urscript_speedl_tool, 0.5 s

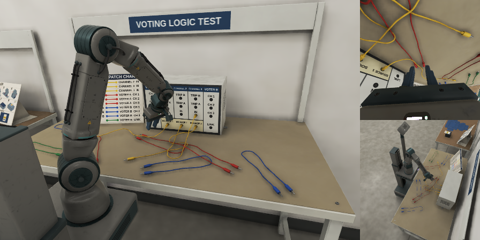R -154 439 986, -34 87 36, -72 0 -69, 27. Base. Camera 544, -2 39 92, 100 4 0

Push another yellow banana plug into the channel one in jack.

speedl(in_tool([0.030, 0.113, -0.012, -0.54, -0.01, -0.94]), a=5)
rq_move(191)
set_base([0.000, 0.000, 0.000])
